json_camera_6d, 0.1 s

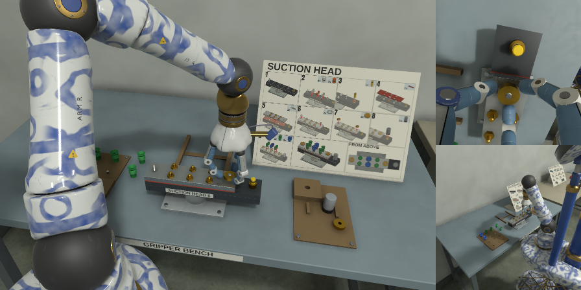R 29 68 822, -1 80 59, -49 51 -70, 32, tips 0 -24 146, 21 12 147, -20 12 146. Base. Camera 1494, 1 -81 -59
{"arm": {"position": [0.029, 0.068, 0.822], "rotation": [0.872, 0.300, -0.387, -0.489, 0.514, -0.704], "gripper": 0.032, "thumb": [0.000, -0.024, 0.146], "index": [0.021, 0.012, 0.147], "middle": [-0.020, 0.012, 0.146]}, "base": [0.000, 0.000, 0.000]}

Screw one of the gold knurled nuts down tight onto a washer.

{"arm": {"position": [0.029, 0.068, 0.822], "rotation": [0.998, 0.047, -0.041, -0.061, 0.594, -0.802], "gripper": 0.036, "thumb": [0.000, -0.026, 0.146], "index": [0.023, 0.013, 0.146], "middle": [-0.022, 0.013, 0.146]}, "base": [0.000, 0.000, 0.000]}
